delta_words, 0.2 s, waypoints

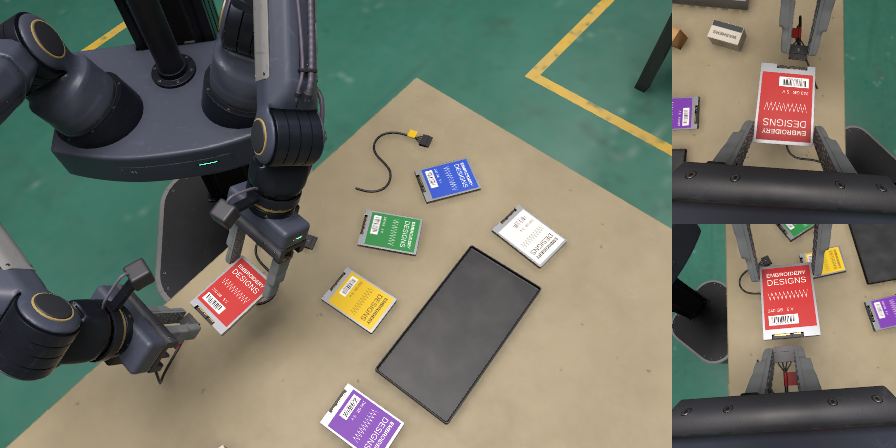R -269 730 282, 36 86 36, 71 0 -70, 23. L -180 732 358, -35 87 -36, -72 0 70, 69. Camera 878, -7 86 50, 100 8 0

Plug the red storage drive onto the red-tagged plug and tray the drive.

R right 6 down 2 away 8 ccw 1 close 22 L up 1 close 9
